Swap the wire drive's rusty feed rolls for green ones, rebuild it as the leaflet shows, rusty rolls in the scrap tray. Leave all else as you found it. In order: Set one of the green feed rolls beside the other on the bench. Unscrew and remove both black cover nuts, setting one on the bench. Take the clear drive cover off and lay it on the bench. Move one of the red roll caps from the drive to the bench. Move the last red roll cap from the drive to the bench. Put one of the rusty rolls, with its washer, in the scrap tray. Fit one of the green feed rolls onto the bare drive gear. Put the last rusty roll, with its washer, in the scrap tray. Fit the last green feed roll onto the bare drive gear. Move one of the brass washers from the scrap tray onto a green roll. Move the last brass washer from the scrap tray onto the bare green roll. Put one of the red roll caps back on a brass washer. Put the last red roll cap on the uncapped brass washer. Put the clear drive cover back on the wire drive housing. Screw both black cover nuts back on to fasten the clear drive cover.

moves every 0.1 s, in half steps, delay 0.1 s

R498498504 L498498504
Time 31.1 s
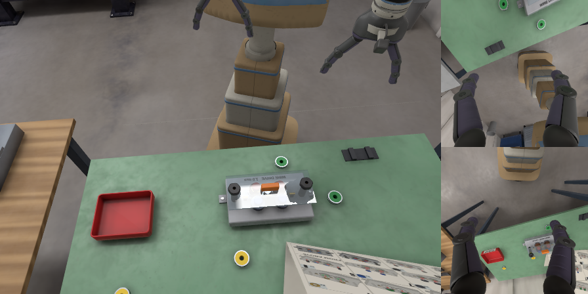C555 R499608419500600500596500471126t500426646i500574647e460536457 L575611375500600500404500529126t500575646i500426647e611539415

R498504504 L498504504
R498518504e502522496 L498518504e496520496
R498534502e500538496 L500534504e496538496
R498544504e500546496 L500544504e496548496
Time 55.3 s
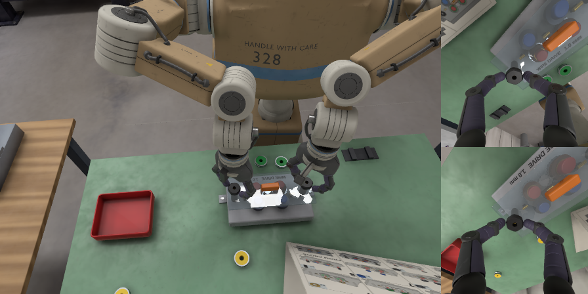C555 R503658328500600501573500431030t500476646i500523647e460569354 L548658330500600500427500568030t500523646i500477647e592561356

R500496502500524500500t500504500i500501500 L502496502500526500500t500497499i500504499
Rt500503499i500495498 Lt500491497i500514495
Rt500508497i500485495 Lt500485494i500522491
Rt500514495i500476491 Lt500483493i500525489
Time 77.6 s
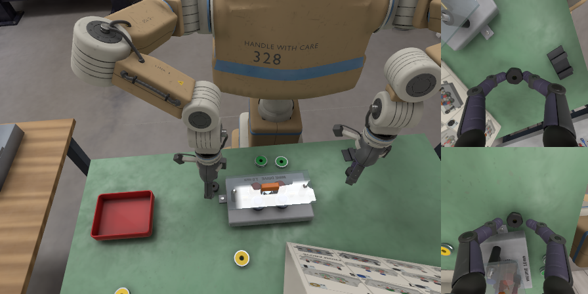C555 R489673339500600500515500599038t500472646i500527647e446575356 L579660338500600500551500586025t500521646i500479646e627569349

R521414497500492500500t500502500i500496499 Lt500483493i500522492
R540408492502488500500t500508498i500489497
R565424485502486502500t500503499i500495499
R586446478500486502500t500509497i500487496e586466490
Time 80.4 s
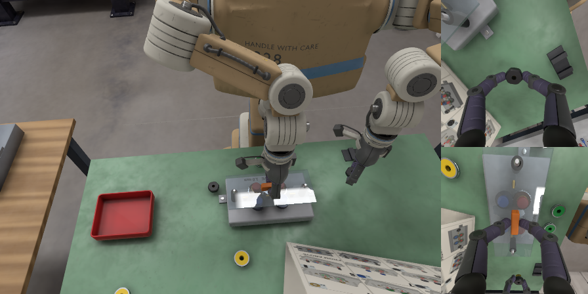C555 R526659329500600501494499600011t500487647i500515647e481567353 L579660338500600500551500586025t500520645i500479647e627569349

Rt500509496i500488495
Rt500516492i500476488
Rt500522488i500469482
Ri500470483
R497498504i500470483
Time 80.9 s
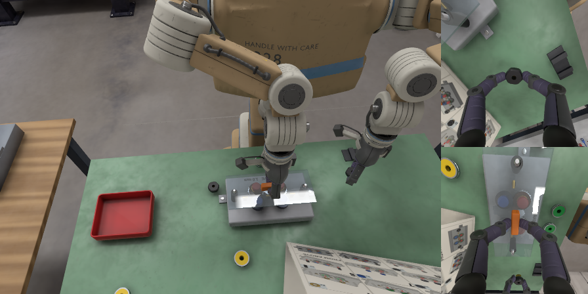C555 R526659329500600501494499600008t500488646i500513646e481567353 L579660338500600500551500586025t500520645i500479647e627569349

hold
hold
R497480504
R497464504
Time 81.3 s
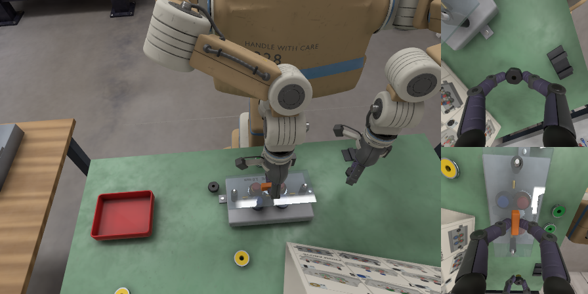C555 R525659329500600501494499600007t500489646i500513646e481567353 L579660338500600500551500586025t500520645i500479647e627569349

R499460504
R500468502
R498480502
hold
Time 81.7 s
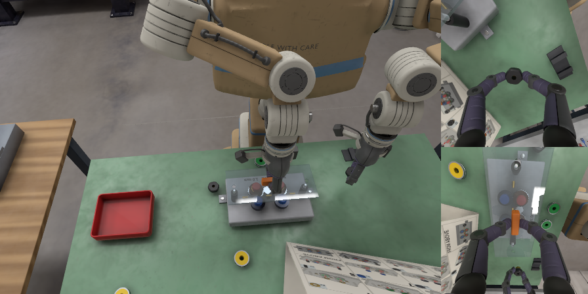C555 R525652329500600500494500600007t500489646i500513646e480563355 L579660338500600500551500586025t500520645i500479647e627569349

hold
hold
R488494498500508500500
R473490494500518500500
R447490488500532500500
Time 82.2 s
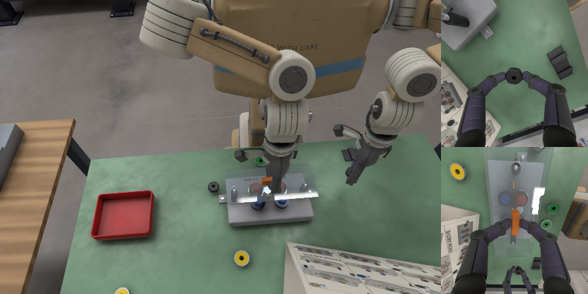C555 R524651329500600501496499600007t500489646i500513646e479563355 L579660338500600500551500586025t500520645i500479647e627569349

R426492481500544500500
R414498477500550500500e439502501
R410500477500552500500
R408504476500554502500
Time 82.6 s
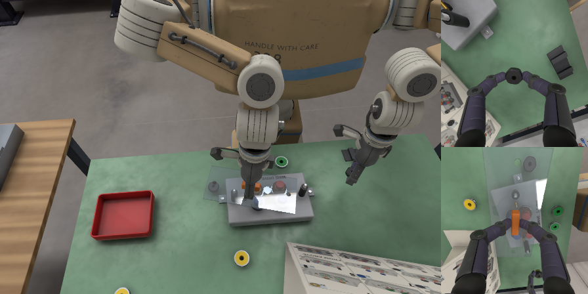C555 R510650325500600501525499597007t500489646i500513646e468563355 L579660338500600500551500586025t500520645i500479647e627569349

R408512476500556502500
R412520477500554502500
R414530477500556500500
R422544480498556500500
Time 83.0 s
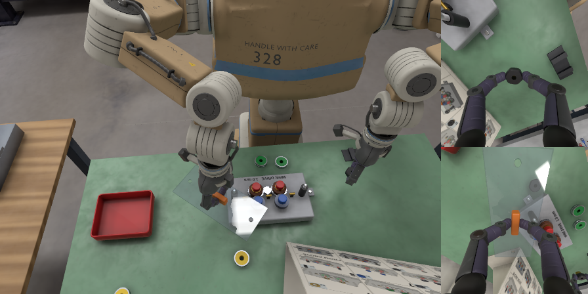C555 R491653319500600501562499579007t500489646i500513646e455566356 L579660338500600500551500586025t500520645i500479647e627569349

R436556484498552502500
R453564489500550502500
R473564494500544502500
R488552498500532500500
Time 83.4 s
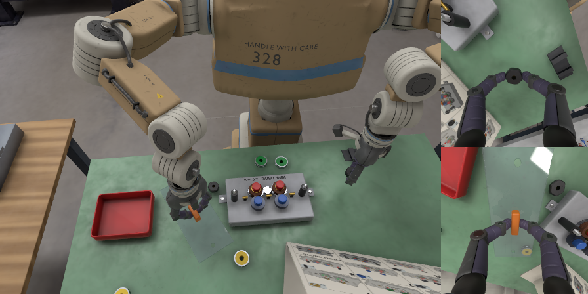C555 R477666315500600501588500548007t500489646i500513646e446576355 L579660338500600500551500586025t500520645i500479647e627569349

R496540501498522500500
R500526502
R501518504
R502508502500500500500
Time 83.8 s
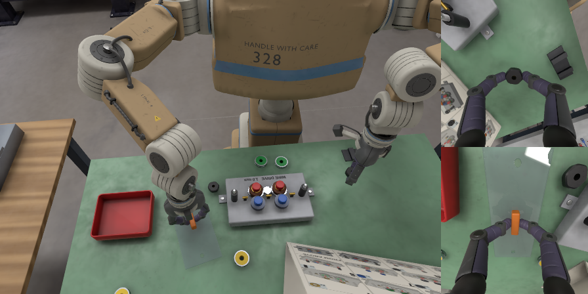C555 R475676314500600501595500532007t500489646i500513646e445583354 L579660338500600500551500586025t500520645i500479647e627569349

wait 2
Rt500516493i500476489
Rt500505498i500491497
Rt500499500i500501500
R501496504t500497500i500503500
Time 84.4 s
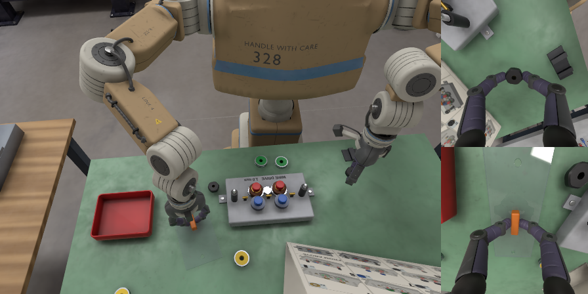C555 R475677314500600501595500532009t500488646i500513646e446584354 L579660338500600500551500586025t500520645i500479647e627569349

R501486504t500496500i500505500
R502472502t500490500i500509500e506482501
R502454502500504500500i500507500e508470503 Lt500485495i500525490
R507442505500508500500t500494500i500504500
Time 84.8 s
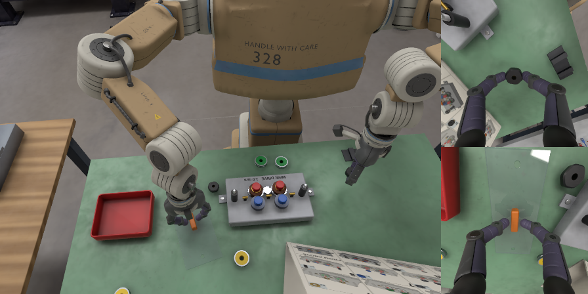C555 R475673314500600501595500532023t500480646i500520646e445582354 L579660338500600500551500586025t500520645i500479647e627569349

R528432514500514500500t500497500i500503500
R549430523500518500500e526454504
R570442533500522500500e540454500
R583456538500524500500e551458497
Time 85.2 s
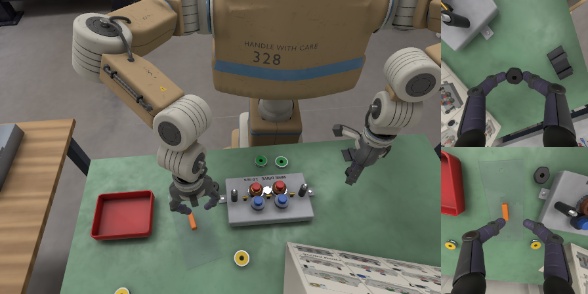C555 R482660317500600500598500521031t500476646i500524646e447573356 L579660338500600500551500586025t500521646i500479647e627569349

R591472542502524500500e555474494
R593484544502522500500e558490488
R591492542500522500500e559502486
R589496541500522498500e564492493
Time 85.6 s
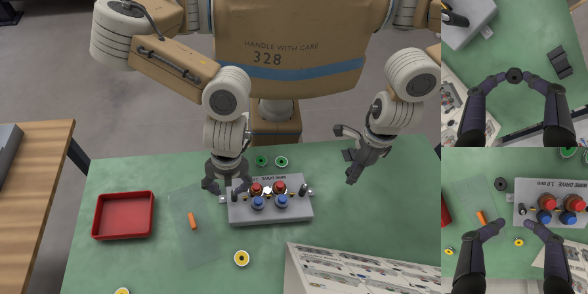C555 R502655326499600500600501504032t500476646i500524646e458567355 L579660338500600500551500586025t500521646i500479647e627569349

R576508535500518498500e557498494
R557516527500514498500e546512491
R532520517500510498500e526520490
R515518508500508498500e511514494
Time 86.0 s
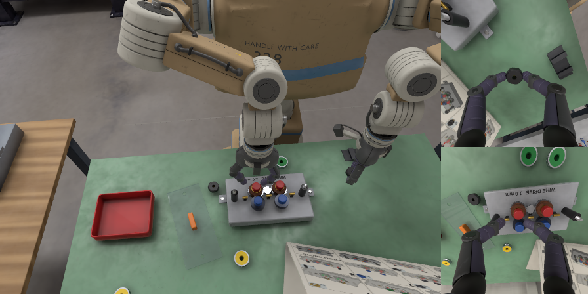C555 R516657332500600500600501491032t500476646i500524646e470567353 L579660338500600500551500586025t500521646i500479647e627569349

R503510505e505508497
Re502506498
hold
hold
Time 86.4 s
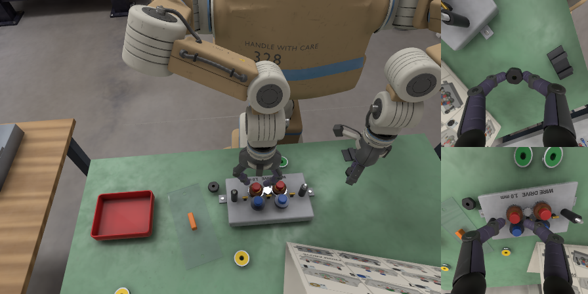C555 R517660333500600500599500488032t500476646i500524646e471568353 L579660338500600500551500586025t500521646i500479647e627569349

R500508502
R500520502
R498522502
R498516502t500506500i500495500
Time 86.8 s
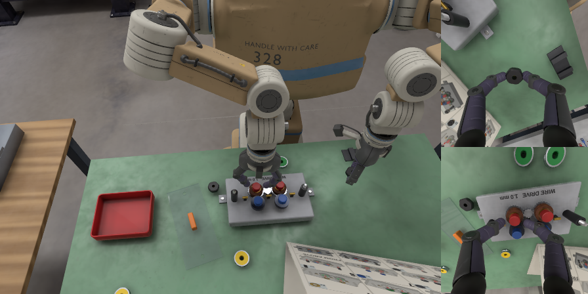C555 R517663333500600500599500488032t500476646i500524646e471570352 L579660338500600500551500586025t500521646i500479647e627569349

R499508504
R499502504500498500500
Rt500506500i500495500
Rt500505500i500495500
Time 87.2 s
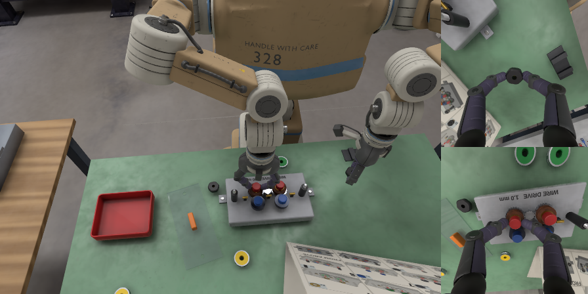C555 R517665333500600501599500489022t500481646i500520646e471572351 L579660338500600500551500586025t500521646i500479647e627569349

R500496502500502500500t500505500i500500501
Rt500503498i500495498
R500498502t500509496i500486495
Rt500513494i500479491
Rt500514494i500479491
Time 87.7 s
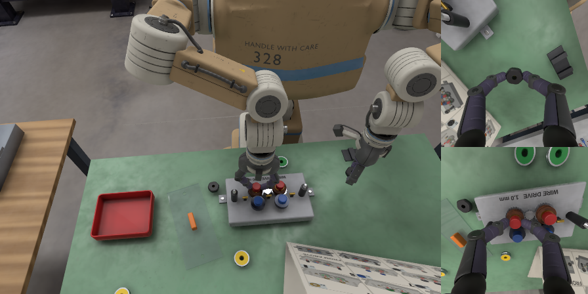C555 R517665333500600501599500488017t500484646i500518647e471572351 L579660338500600500551500586025t500521646i500479647e627569349

Rt500515494i500479491
R500488502
R500472502
R500460502
R499464504
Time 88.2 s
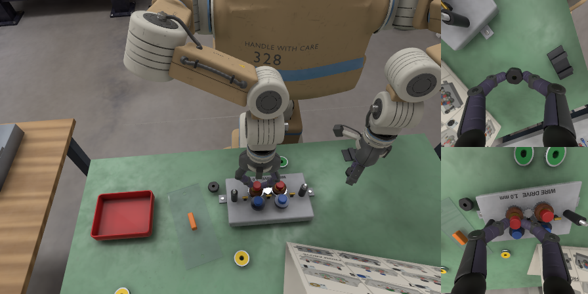C555 R517661332500600501599500489016t500485646i500517646e471570352 L579660338500600500551500586025t500521646i500479647e627569349

R500474502
hold
hold
R497498504
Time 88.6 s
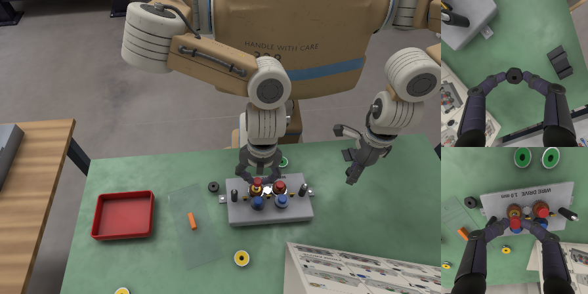C555 R517657332500600501599500489016t500485646i500517646e471567353 L579660338500600500551500586025t500521646i500479647e627569349

hold
hold
R488498512
R472498524
R447496543
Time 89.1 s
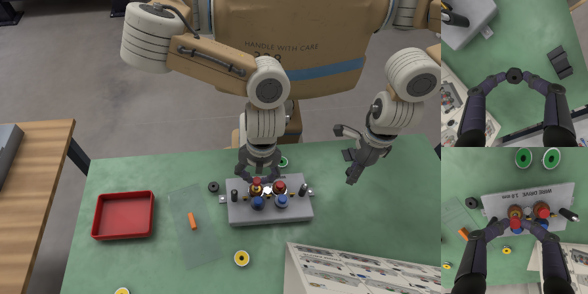C555 R516657333500600501599500489016t500485646i500517646e470567353 L579660338500600500551500586025t500521646i500479647e627569349

R427500560
R417514569500500500500e417502516
R424534562e433516512
R445558546e453534501
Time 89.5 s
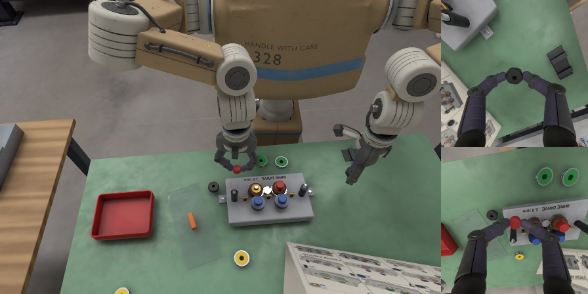C555 R503659344500600500599500489016t500485646i500517646e454567356 L579660338500600500551500586025t500521646i500479647e627569349

R465574531
R483568518
R495550507
R499532504
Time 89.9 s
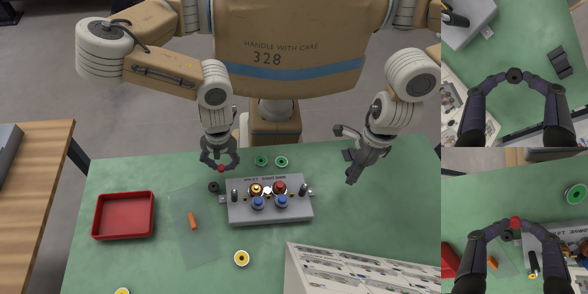C555 R494673351500600501599500489016t500485646i500517646e448576355 L579660338500600500551500586025t500521646i500479647e627569349

R499522504
R502510502
hold
hold
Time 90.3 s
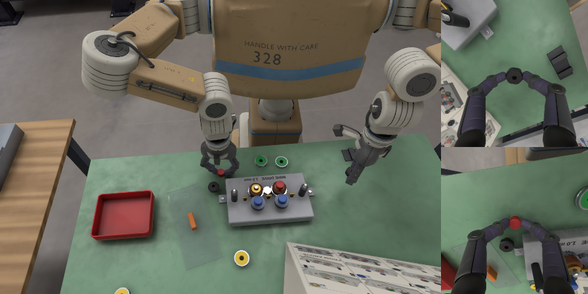C555 R494678352500600501599500489016t500485646i500517646e448580353 L579660338500600500551500586025t500521646i500479647e627569349

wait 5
R502498502t500507497i500489496
Rt500499500i500499500
Rt500498500i500502500
R500494502t500496500i500504500
R500484502t500492500i500507500
R502468500
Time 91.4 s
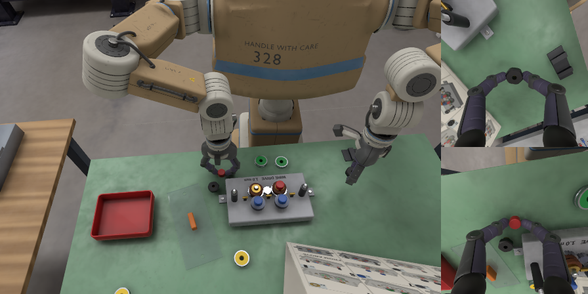C555 R494678351500600501599500489021t500482646i500520647e449580353 L579660338500600500551500586025t500521646i500479647e627569349

R508448499500494500500i500503500
R517434496500488500500t500499500
R541430484500484500500
R567438471500482502500
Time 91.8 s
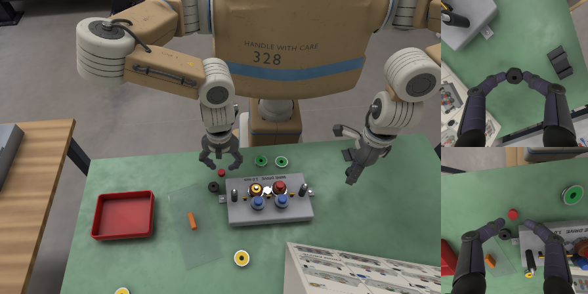C555 R496668351500600500600500493033t500475646i500525647e449573355 L579660338500600500551500586025t500521646i500479647e627569349

R584452462500480502500e580466492
R593468459500478500500e590480491
R597482458500478498500e596494492
R593492461500480498500
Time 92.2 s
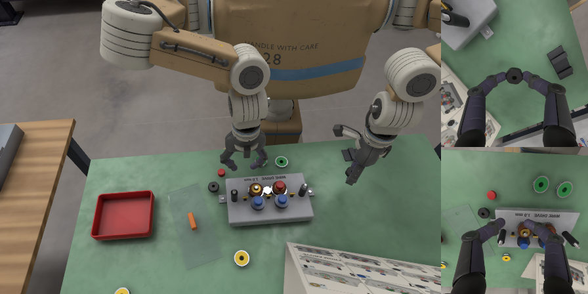C555 R512658343499600500600501508033t500475646i500525647e465566354 L579660338500600500551500586025t500521646i500479647e627569349

R582498464498482500500
R565504471498486500500
R541510482498490500500
R521512493498494498500
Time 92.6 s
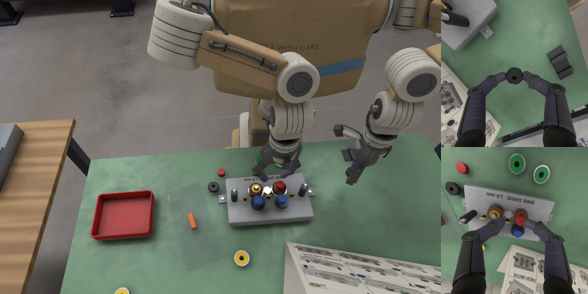C555 R530658335499600501598500521032t500475646i500525647e483567354 L579660338500600500551500586025t500521646i500479647e627569349

R506508499
hold
R498498502
hold
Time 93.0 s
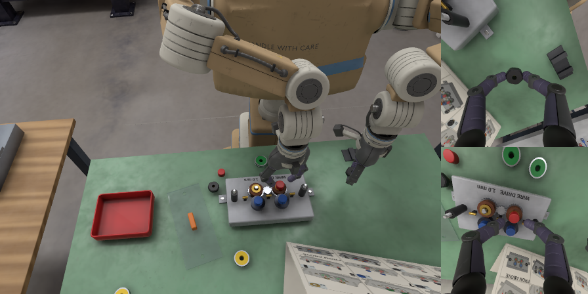C555 R533660333500600501597500523032t500475646i500525647e486569354 L579660338500600500551500586025t500521646i500479647e627569349

R500500502
R498510502
R497520504
R497522504
R497518504t500506500i500495500
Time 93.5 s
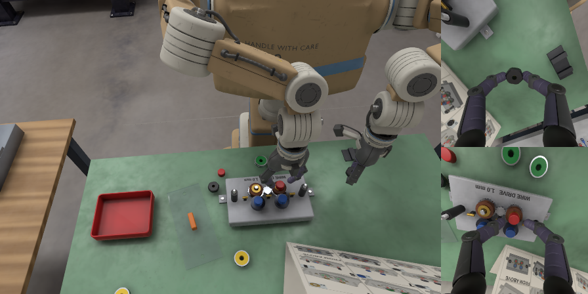C555 R533662333500600501597500523032t500475646i500525647e486571353 L579660338500600500551500586025t500521646i500479647e627569349

R498508502
Rt500506500i500495500
Rt500506500i500495500
Rt500506500i500495500
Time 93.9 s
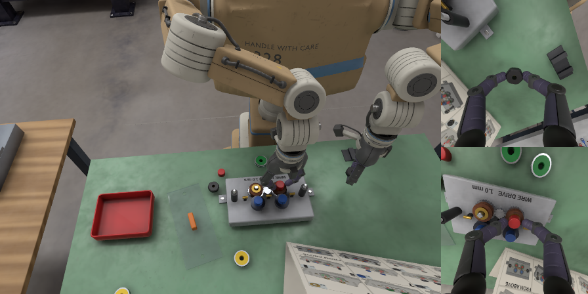C555 R533665333500600501597500523023t500481646i500520647e487573352 L579660338500600500551500586025t500521646i500479647e627569349

Rt500500499i500495500
Rt500504498i500496498
Rt500510496i500488495
Rt500516494i500482492
Rt500516494i500480492
hold
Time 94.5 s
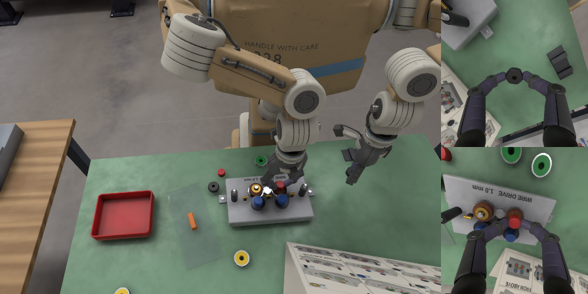C555 R533665333500600501597500523016t500484646i500517646e487573352 L579660338500600500551500586025t500521646i500479647e627569349

R499488504
R499472504
R500460502i500480491
R498464502
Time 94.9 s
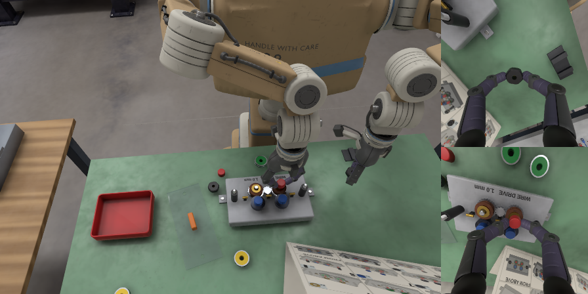C555 R533661333500600500597500523016t500484646i500517646e486571353 L579660338500600500551500586025t500521646i500479647e627569349

R500474502
hold
hold
hold
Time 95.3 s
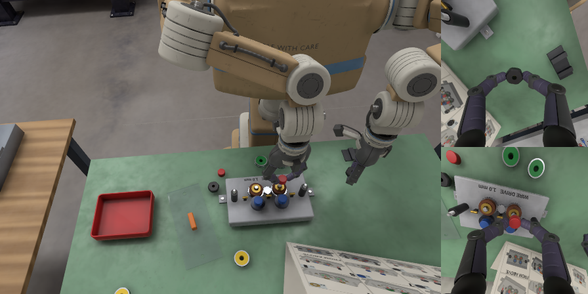C555 R533657333500600501597500523016t500484646i500517646e486568354 L579660338500600500551500586025t500521646i500479647e627569349

hold
hold
R495498503
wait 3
R486498514
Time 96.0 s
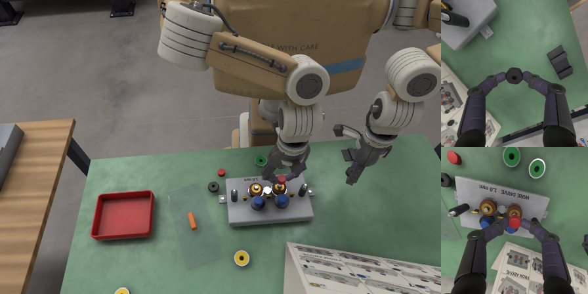C555 R533657333500600501597500523016t500484646i500517646e486568354 L579660338500600500551500586025t500521646i500479647e627569349

R470498526
R445498546e444488498
R428500562
R419512571
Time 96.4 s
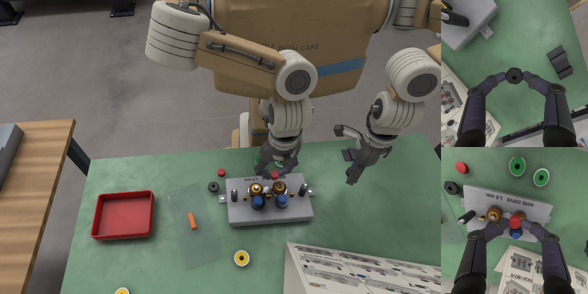C555 R527658338500600500597500523016t500484646i500517646e478567353 L579660338500600500551500586025t500521646i500479647e627569349

R423532568
R442558552
R467574532
R483568518
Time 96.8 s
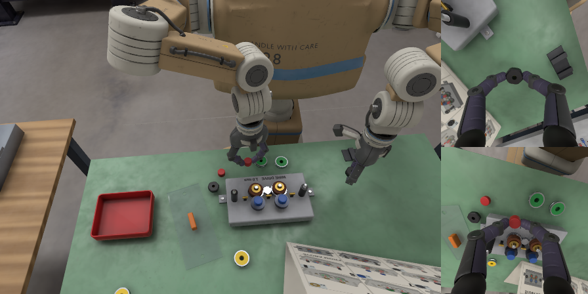C555 R512665351501600500597499523016t500484646i500517646e464570352 L579660338500600500551500586025t500521646i500479647e627569349

R493550509
R497532506e509518495
R499522504e508512497
R500510502e504508499
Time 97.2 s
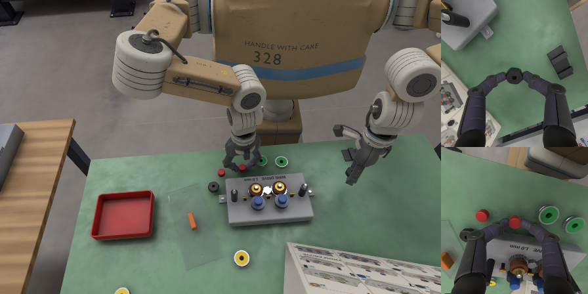C555 R509677353500600501597500523016t500484646i500517646e464578350 L579660338500600500551500586025t500521646i500479647e627569349

Re498508498
hold
hold
hold
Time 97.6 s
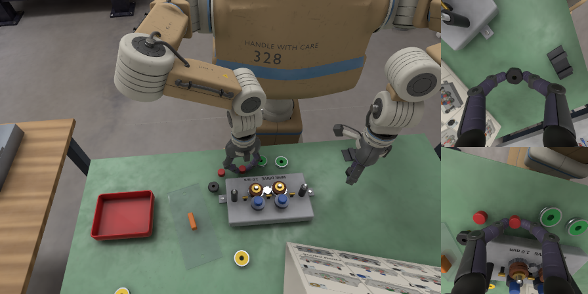C555 R509678353500600501597500523016t500484646i500517646e464579350 L579660338500600500551500586025t500521646i500479647e627569349

hold
R502498502
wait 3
Rt500507497i500489496
Rt500501500i500499500
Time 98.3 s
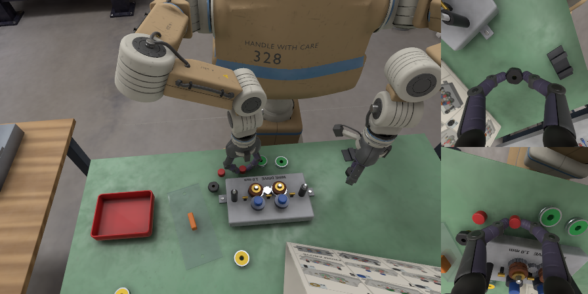C555 R510678353500600501597500523016t500484646i500517646e465580349 L579660338500600500551500586025t500521646i500479647e627569349

Rt500498500i500502500
R500496502t500496500i500504500
R500486502t500492500i500506500
R500472502t500497500i500501500
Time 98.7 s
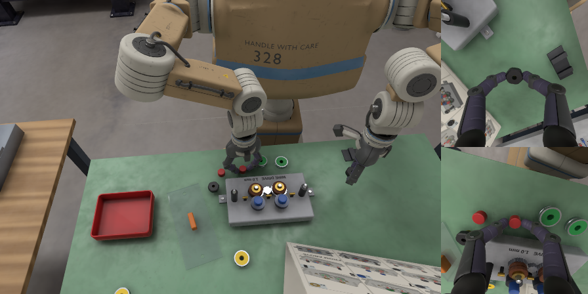C555 R510678353500600501597500523022t500481646i500520647e465580349 L579660338500600500551500586025t500521646i500479647e627569349

R500454500500506500500t500488500i500511500
R503442496500514500500i500509500
R509434481500520500500
R513434464500524502500
